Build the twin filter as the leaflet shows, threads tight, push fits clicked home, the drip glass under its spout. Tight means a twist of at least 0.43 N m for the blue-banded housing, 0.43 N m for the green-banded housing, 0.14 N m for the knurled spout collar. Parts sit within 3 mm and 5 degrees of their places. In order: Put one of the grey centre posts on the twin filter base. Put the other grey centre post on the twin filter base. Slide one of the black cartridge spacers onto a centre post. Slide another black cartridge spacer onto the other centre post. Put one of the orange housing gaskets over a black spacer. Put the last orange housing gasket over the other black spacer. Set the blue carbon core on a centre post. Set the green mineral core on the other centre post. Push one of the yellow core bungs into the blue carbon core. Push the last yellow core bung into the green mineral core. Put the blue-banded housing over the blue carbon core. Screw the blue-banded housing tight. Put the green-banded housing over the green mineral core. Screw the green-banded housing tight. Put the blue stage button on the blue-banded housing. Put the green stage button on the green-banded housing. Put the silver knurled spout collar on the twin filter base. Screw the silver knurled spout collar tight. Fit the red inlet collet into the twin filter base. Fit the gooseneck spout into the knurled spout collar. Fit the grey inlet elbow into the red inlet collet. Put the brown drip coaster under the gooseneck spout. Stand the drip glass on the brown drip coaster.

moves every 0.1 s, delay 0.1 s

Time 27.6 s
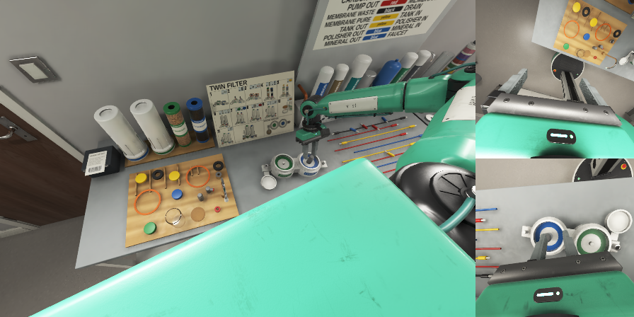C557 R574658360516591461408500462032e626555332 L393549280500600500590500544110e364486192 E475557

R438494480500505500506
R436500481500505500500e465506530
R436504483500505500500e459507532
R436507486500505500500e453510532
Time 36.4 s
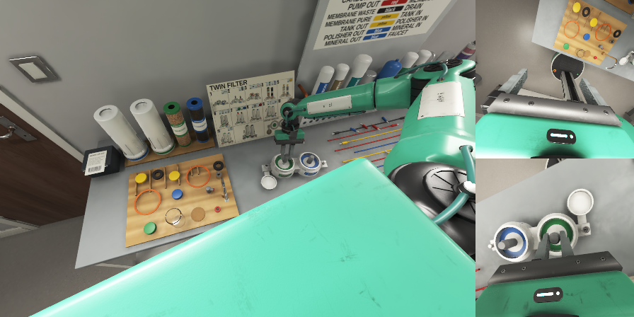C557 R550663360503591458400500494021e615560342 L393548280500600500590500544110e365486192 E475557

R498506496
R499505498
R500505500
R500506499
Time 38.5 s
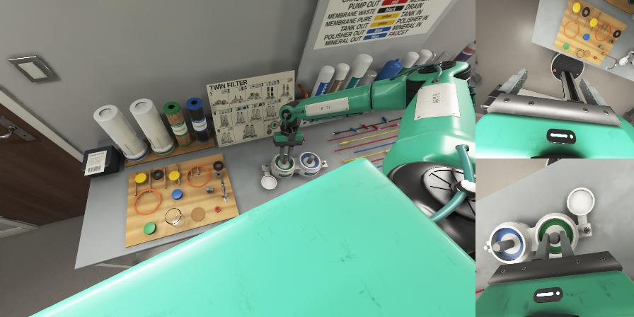C557 R549665359503590458400500494021e614561342 L393548280500600500590500544110e365486191 E475557

R499508499
R500511499
hold
R500512499
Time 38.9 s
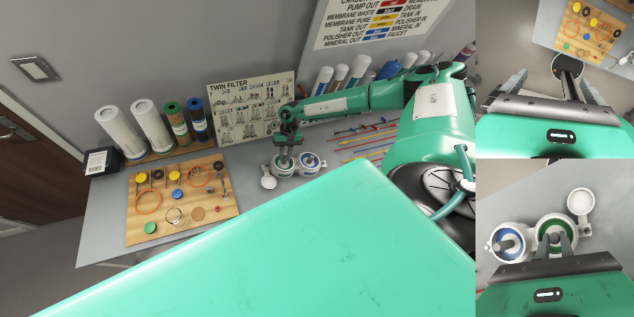C557 R549666361503590457400501494021e613562344 L393548281500600500590500544110e365486193 E475557

hold
hold
R500505499
R500499498
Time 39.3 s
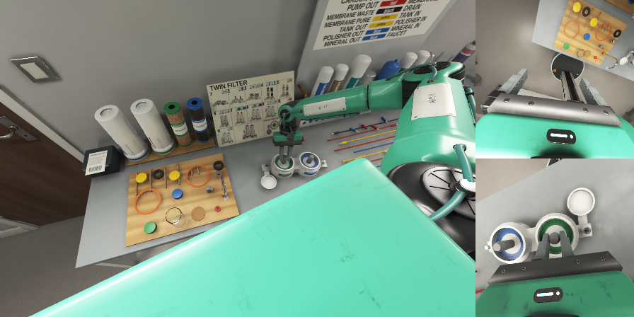C557 R549666361504590457400501494021e612562345 L392549281500600500590500544110e365486193 E475557

R500498497
hold
R500501496e498497502
R500505497
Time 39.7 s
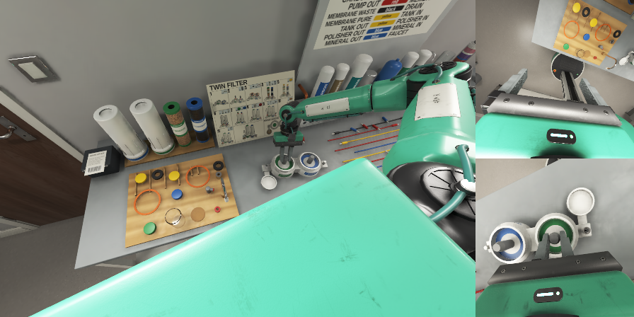C557 R549665359503591458400500494021e614561342 L393548281500600500590500544110e365486191 E475557

R500508497
R500511498
hold
hold
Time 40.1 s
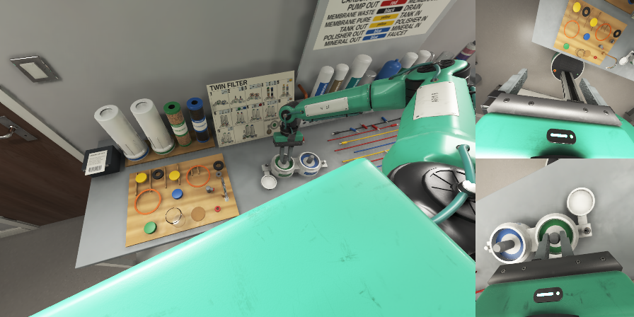C557 R550666360503591458400501494021e613561344 L393548281500600500590500544110e365486193 E475557

R500504497
R500499497
R499497498
R498498498
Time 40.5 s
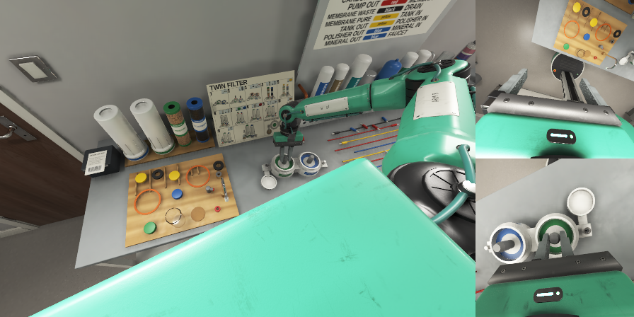C557 R549665360503591458400501494021e614561343 L393548281500600500590500544110e365486192 E475557

R499501499
R499505498
R499509498
R499512498
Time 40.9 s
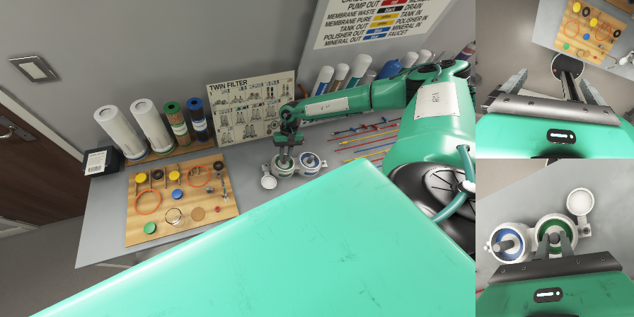C557 R549665360503591458400501494021e613561343 L393548280500600500590500544110e365486192 E475557

hold
R500512498
hold
hold
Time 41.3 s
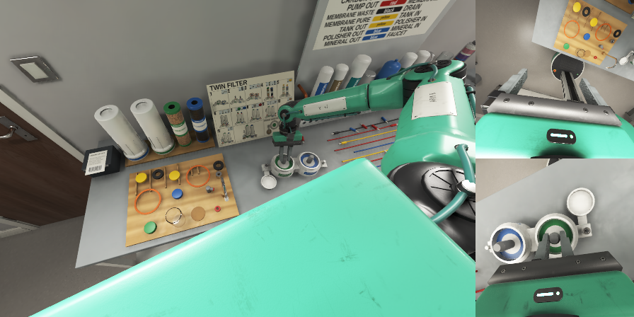C557 R549665361504590458400502494021e612561345 L392548281500600500590500544110e365486193 E475557

R500505498
R500499498
R501498498
R501498498
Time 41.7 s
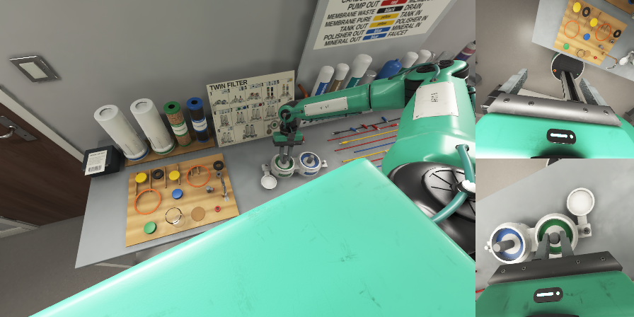C557 R549665360504591458400501494021e613561344 L392548281500600500590500544110e365486193 E475557

R502499498
R501500498
R501503499
R500506500
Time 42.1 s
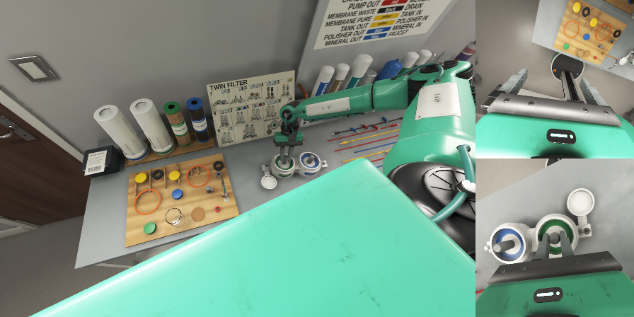C557 R550665359502591458400500494021e614561342 L393548280500600500590500544110e365486191 E475557

R500508499
R500508499
hold
hold
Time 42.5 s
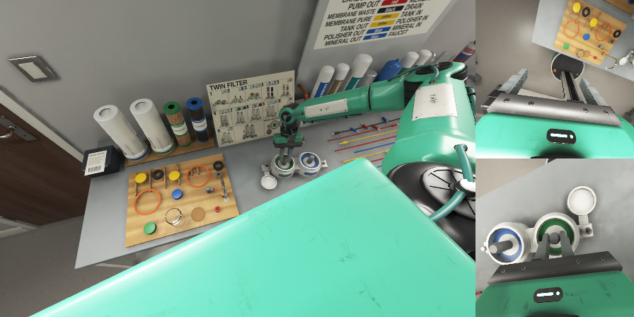C557 R550668359503591458400500494021e613562343 L393548280500600500590500544110e365486192 E475557

hold
hold
R500507498
R500511497
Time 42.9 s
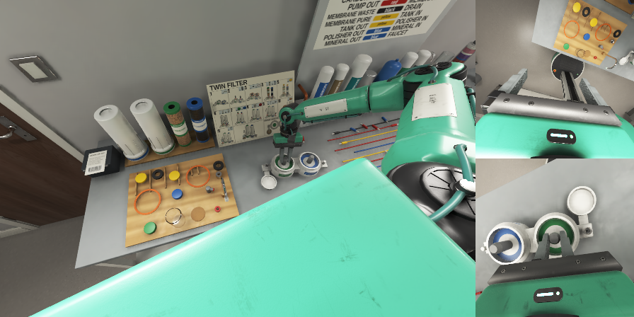C557 R550668360503591458400500494021e613562343 L393548280500600500590500544110e365486192 E475557

R500515496
R500517495
R500518495
R500517495
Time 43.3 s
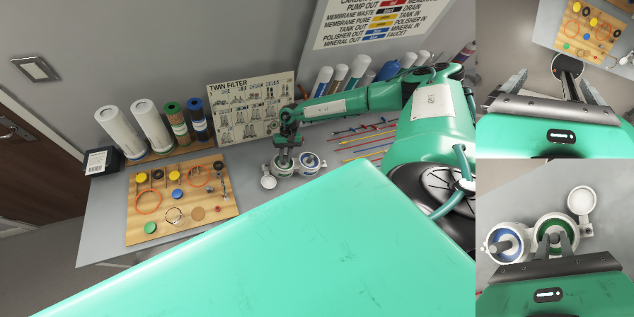C557 R549668361503591458400500494021e612563345 L393548281500600500590500544110e365486193 E475557

R500512496
R500507497
R500502498
R500498498
